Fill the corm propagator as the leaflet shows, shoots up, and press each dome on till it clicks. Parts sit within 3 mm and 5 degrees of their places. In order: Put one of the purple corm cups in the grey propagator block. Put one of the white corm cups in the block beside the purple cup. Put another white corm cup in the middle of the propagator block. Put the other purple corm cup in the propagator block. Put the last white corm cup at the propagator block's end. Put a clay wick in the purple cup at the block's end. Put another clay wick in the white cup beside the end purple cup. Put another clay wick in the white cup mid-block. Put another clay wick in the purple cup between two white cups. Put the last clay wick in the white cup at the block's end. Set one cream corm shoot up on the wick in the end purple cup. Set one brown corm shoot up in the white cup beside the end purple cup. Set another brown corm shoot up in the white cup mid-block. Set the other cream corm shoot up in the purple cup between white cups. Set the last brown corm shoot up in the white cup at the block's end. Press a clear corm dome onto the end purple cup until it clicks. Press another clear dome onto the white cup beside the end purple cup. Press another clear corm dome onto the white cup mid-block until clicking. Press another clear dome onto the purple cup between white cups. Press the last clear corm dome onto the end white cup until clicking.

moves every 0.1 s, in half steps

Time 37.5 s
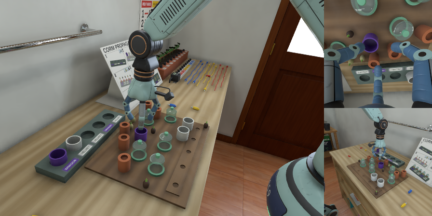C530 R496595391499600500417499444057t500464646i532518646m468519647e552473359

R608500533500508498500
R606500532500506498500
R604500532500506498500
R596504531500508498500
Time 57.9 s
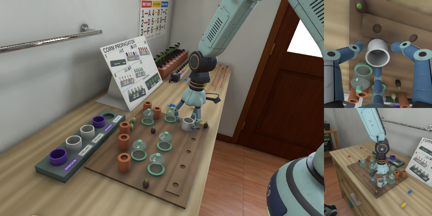C530 R541611419497600501440499420057t500463646i532518646m468518646e566475380

R500502500
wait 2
Rt500505500i496498500m504498500
hold
Rm504498500
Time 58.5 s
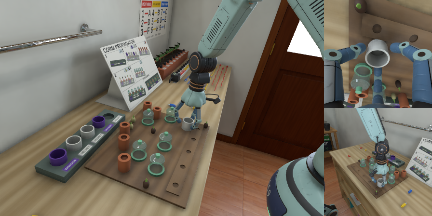C530 R541612419497600501440499420053t500466646i530517646m470517646e566475380

Rt500504500i496498500m504498500
Rt500504500m504498500
Rt500504500i497498500m504498500
Rt500502500i497498500m501499500
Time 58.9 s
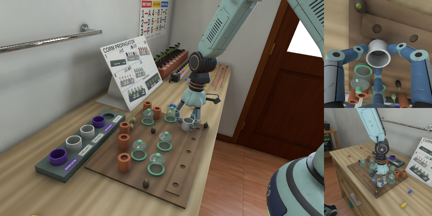C530 R541611419497600501440499420043t500471647i526515646m474515647e566475380

Ri499499500m501499500
Rt500504498i495497498m506496498
Rt500508497i491495496m510494496
R500492500t500509497i489494496m512493495
R500474500
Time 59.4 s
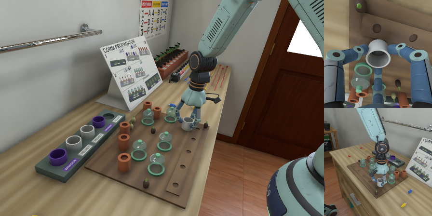C530 R541610419497600501440499420041t500472646i525514646m475515646e566474380

R500450500m510494496
R500430500i491495497
R488428502
R467438503500504500500
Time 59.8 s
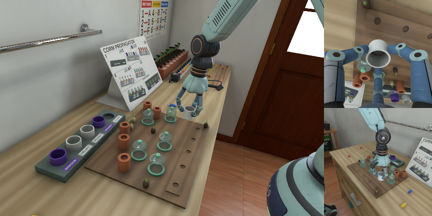C530 R539596419497600501440499420041t500472646i525514646m475515646e571467374

R439456503500506500500
R411472503500506500500
R394486502498506500500
R392494504498508500500
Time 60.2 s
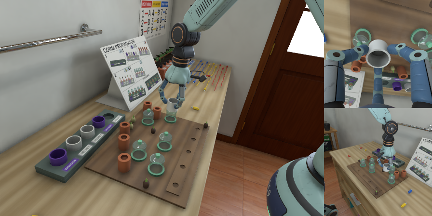C530 R520591420497600501436499423041t500472646i525514646m475515646e565469371

R392498506500508500500
R390500504502506502500
R392502504500506502500
R390500504500508502500
